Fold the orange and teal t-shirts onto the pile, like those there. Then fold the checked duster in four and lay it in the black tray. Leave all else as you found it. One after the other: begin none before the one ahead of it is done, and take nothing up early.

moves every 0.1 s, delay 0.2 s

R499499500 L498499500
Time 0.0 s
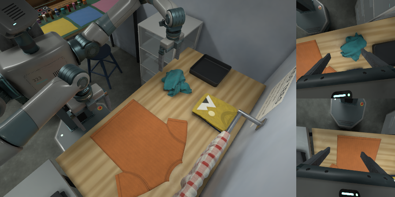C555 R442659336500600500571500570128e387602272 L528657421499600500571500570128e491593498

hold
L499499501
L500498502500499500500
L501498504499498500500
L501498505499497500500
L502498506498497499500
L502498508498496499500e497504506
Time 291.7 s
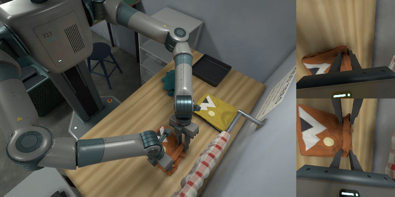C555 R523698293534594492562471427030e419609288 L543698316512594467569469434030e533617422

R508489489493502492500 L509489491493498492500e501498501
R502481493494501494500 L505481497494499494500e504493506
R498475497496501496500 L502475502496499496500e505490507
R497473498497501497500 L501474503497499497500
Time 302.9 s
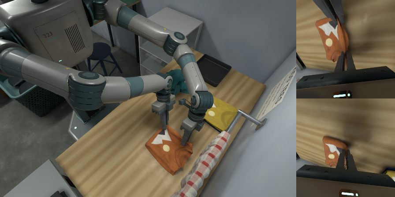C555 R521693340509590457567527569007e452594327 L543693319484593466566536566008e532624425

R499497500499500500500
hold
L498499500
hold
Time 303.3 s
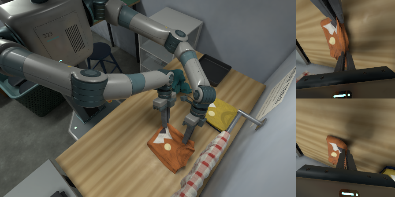C555 R522691341508588453567530568007e453594329 L544691320482590460564541564008e534625429

B501502501
B507509503
B516522507
B524534511
B529543514
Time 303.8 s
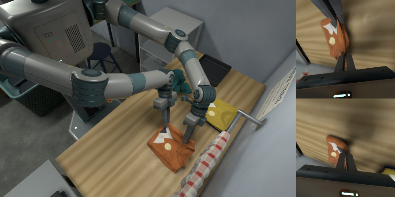C555 R523690342508588453567530568007e455594330 L545690321483590460564541565008e535625430

B531545515
B529542514
B523532511
B514519507
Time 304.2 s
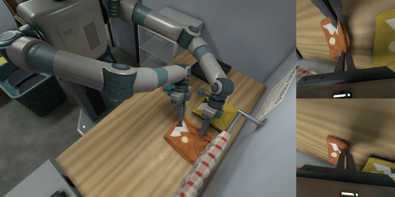C555 R547691352509588454564530571007e478594337 L570691332484590460562541567008e555625440

B505509503
B500511500
B500524499
R501500503 B501540500
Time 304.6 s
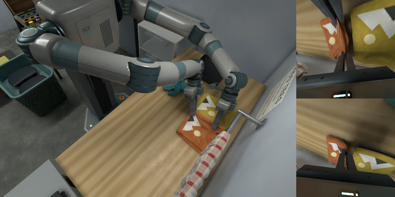C555 R561691358510588454562531572007e492594342 L584691339484590459560542568008e566625447

B503551501
B503556501
B503554500
B503546499
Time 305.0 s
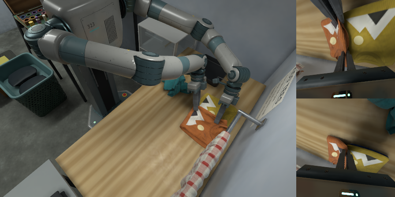C555 R569691369511588454562530572007e501594353 L592691349485590459560541568008e575625458

B502534500
B501520500
hold
hold
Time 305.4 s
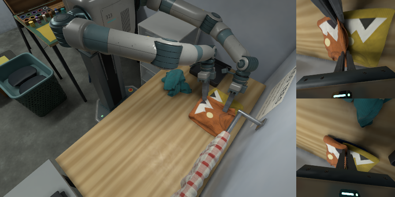C555 R583691385510588453562531572007e515594368 L606691365484590459560542568008e589625473

hold
hold
hold
hold
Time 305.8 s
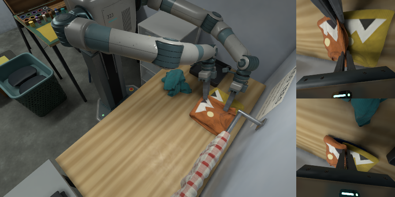C555 R583690385511588454562530572007e516594369 L606690365485590459560541568008e590625474

hold
hold
hold
hold
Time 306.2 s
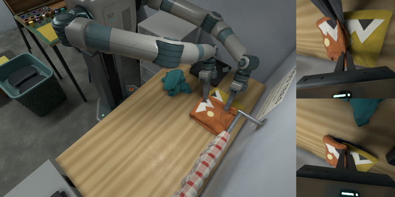C555 R584691386510588454562530572007e516594369 L607691366484590459560541568008e590625474

hold
hold
hold
hold
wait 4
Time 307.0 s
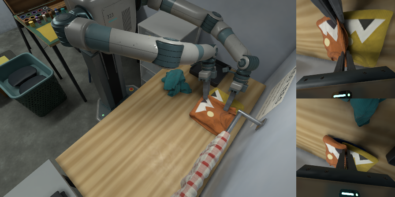C555 R584691385511588454562530572007e516594369 L607691366485590459560541568008e590625474

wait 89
R497499498 L497499498 B500500501
R494499495500501500500 L493499495500501500500 B501500504
R491499491500502500500 L489499490500502500500 B503501509
R487499487500503500500 L485499485500503500500 B504501514
R484499483500504500500 L482499480500504500500 B504501517
R481499481500505500500 L478499477500504500500 B505501519
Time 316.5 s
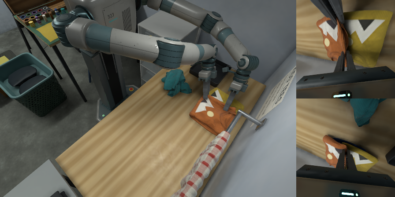C555 R584691386511588454562530572007e517594368 L607691366485590459560541568008e590625474

R478498478500505500500 L475497475500505500500 B506501520
R478499478500505500500 L475498474500505500500 B506501521
R479499478500505500500 L476499474500505500500 B505501520
R480499480500505500500 L477499476499504500500 B505501518
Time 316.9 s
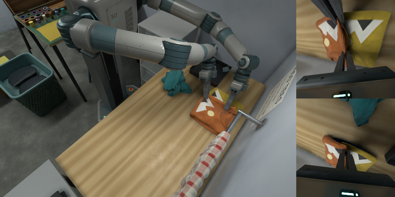C555 R584691386511588454562530573007e521592365 L607691367485590459560541569008e589626474

R483499483500504501500 L480498480499503500500 B504501516
R486499486500503501500 L484499484500503500500e495497482 B503501513
R490499490500502501500 L489499488e496497485 B502501508
L493498494
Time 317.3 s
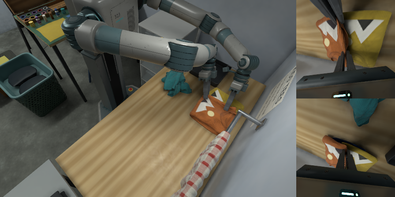C555 R584691386511588454562530573007e526590362 L607691367484590459560542569008e588626474

R496499497500501500500
hold
hold
L499499500
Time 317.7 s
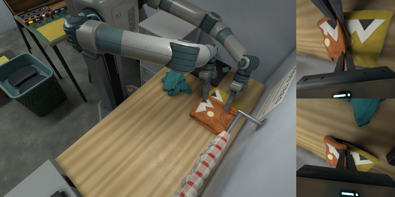C555 R583691385510588454562530572007e527590360 L606691366484590459560541568008e588625474

hold
hold
R499499500
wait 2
R499493500 L499493500
R500486500501500499500 L500486500
R501479500502500499500 L500478500501500500500
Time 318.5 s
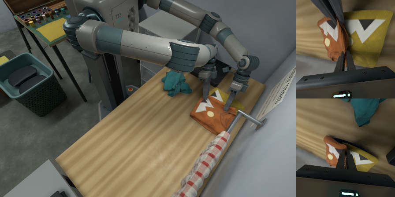C555 R583691385510588454562530572007e527590360 L606691366484590459560541568008e588625473

R501476501503500499500 L501475500
R501476501 L501476500501499501500
R501479501502500499500 L501479500
R500486500 L500487501
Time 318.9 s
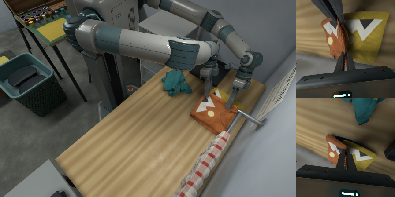C555 R584684385511589456563528573007e526586359 L607684366484590460560541569008e588622473

R500493500
L499497500
hold
hold
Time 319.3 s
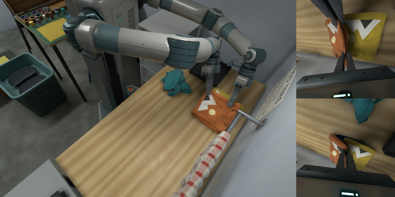C555 R585680385512590457563527573007e525583357 L607680366484590460559541569008e589620473

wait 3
R501497503 L501497502
R505495506500500499500 L504495504
R509493509501501499500 L508493508499501501500
R511492511 L510492510
R512491512501501499500 L511491511498501501500
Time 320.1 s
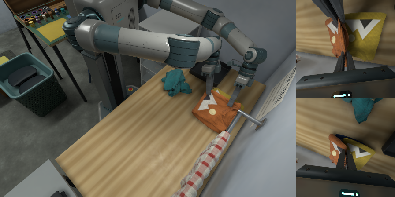C555 R585679386512590457563527573007e525583358 L608679366484590460559541569008e589619473

R512491512 L511491510
R510492510500500498500 L510492509499501500500
R508493508 L507493507499501500500
R504495505501500499500 L504495504
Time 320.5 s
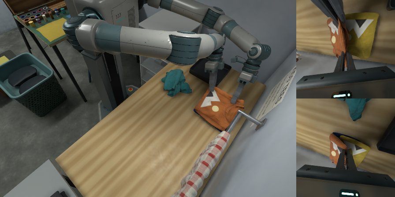C555 R590677390512590458564525573007e527583362 L612677370482590459560543568008e590618476

hold
hold
R499499500
hold
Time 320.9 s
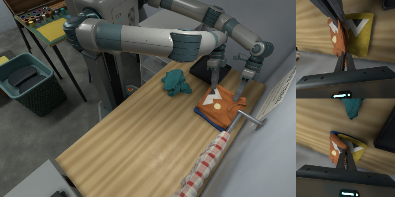C555 R592675392513590459564524573007e528582364 L614675371482589459560543567008e591618477

hold
hold
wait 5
R501498502500501500500 L501498503499500501500
R503497505 L503497506
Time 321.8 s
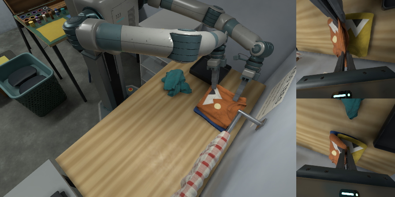C555 R593675392513590459564524573007e528582364 L615675371482589459560543567008e591618477

R506495509500501499500 L507495509498500501500
R508494511 L508495511498500501500
R509494512500501499500 L509494512498501502500
R509494512 L508494512498501502500
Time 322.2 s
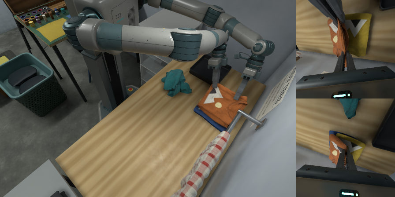C555 R594674394513590459565524572007e528583366 L616674373481588457560545566008e591618478

R508495510 L508494510498500501500
R506496509 L506496508498500501500e502496503
R503497506 L503497505e501496501
Le500498498
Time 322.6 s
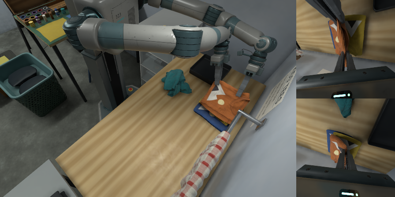C555 R598673398513590458566524572007e530583371 L620673377479587456559548565008e592618481

hold
hold
hold
hold
hold
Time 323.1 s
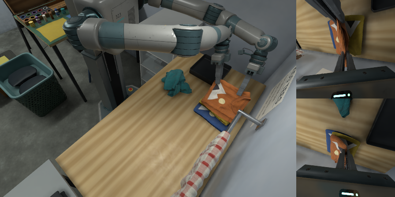C555 R599673399513590458566523572007e531583373 L621673378478587455559548564008e592617483

hold
R500503502500501500500 L499503501499500500500
R502508504 L501508503
R504515507500501499500 L502515505498501500500
R504518507500501499500 L503518506498501501500
R503522506500502499500 L502521505497501501500
R503523505 L501523504497501501500
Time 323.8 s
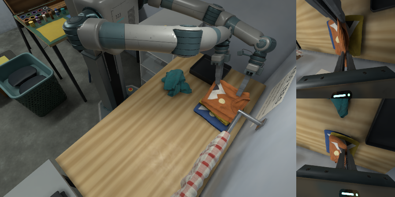C555 R600675401513590458566523571007e531585375 L621675379478586454560549564008e592619483

R502524504500501499500 L500524503496501501500
R501522502500501499500 L500522502496501502500
R500519501500501499500 L499520502
R499516501 L499515500498501501500
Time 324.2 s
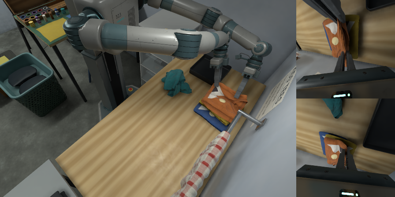C555 R601683403513590458568523570007e533592378 L622683381476584452560552561008e591624485

L498510500
R498504500 L498504500499500500500
hold
hold
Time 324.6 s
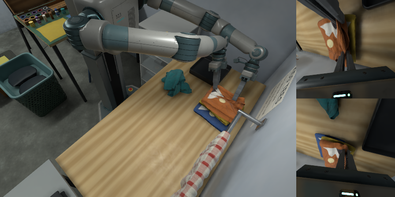C555 R602690403513590458569523569007e533596380 L623690381474582450559555559008e590628484

hold
hold
hold
L498499499
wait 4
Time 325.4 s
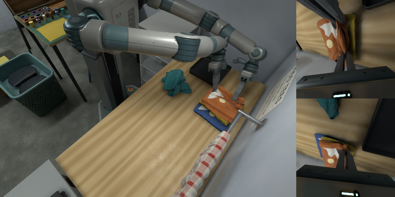C555 R602690403513590458569523569007e533596380 L622690381474582449559555559008e589629484

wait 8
R500498502 L501498502
R501497503 L503496504499500501500
R502496505 L504495506
R502496505 L504495507499501501500
hold
L501497502
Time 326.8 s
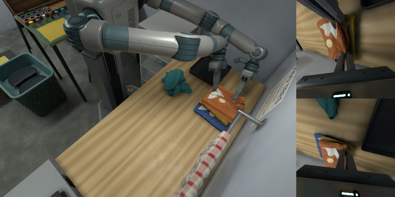C555 R602689404513590458569523569007e533596381 L624689382473582449559556558008e590629485

hold
hold
hold
hold
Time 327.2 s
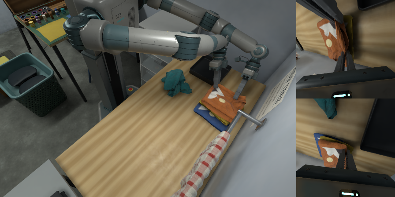C555 R603689405513590458569523569007e534596382 L625689383472581449559556558008e590628485

R499498500501500500525 L499498500500500500524
hold
R499497500 L498497500
R498497499
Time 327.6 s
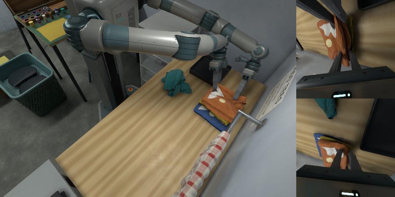C555 R603689405513590458569522569032e534596382 L625689383472581449559556558032e590628485

hold
R499499500 L499498501
R502500504500500499500 L502499505499500501500
R506501509501500499500 L507500510498499501500
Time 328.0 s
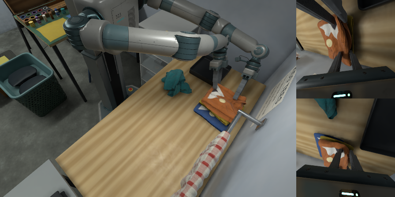C555 R603688405513590459569522569032e533596381 L625688383472581449559557558032e590628485

R511501514501500498500 L512501517498499502500
R514500518502500498500 L516500521498499502500
R515497519503500497500 L517497522499500501500
R512493517504500497500 L516493521501500499500
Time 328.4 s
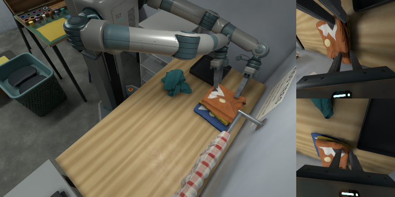C555 R606689408514590459569521569032e534597384 L628689387471580447558559557032e590629486

R505485512504500496500 L510486517504500496500e506486504
R498478507504500496500 L505479512506500494500e507481507
R493473502503500497500 L501474508507500494500
R492473499503500498500 L499474505506500495500
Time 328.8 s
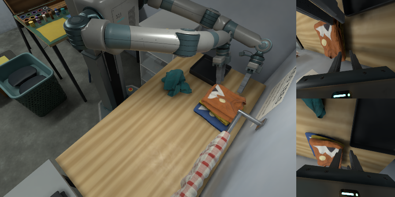C555 R610686414517591463570515570032e535598389 L633686394472581448558557558032e591627489

R493481499 L498481503
hold
hold
hold
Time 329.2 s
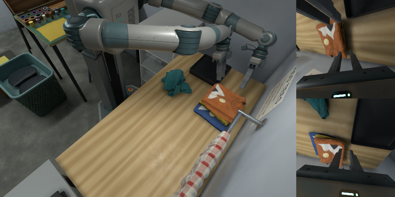C555 R608678414519592466570511571032e534591383 L634679396477585453561550561032e593620492

hold
L498498499
hold
hold
R498499499
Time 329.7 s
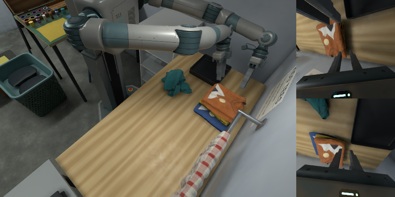C555 R608678414519592466570512571032e534590383 L634679396477585453561550561032e593620492

hold
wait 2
R495496499 L499498502500503497503
R491494499501500500500 L500498504500506495507
R488492498 L501498505500509494500
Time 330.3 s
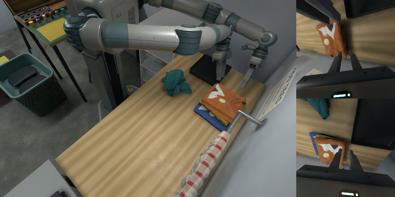C555 R608678414519592466570512571032e534590383 L634679396477585453561550561033e593620492

R486491498502500500500 L501499505500510494503
R485491497 L501499506500511493500
R484491497502500500500 L501499506500511493505
R483491497502500501500 L501498507499512492500
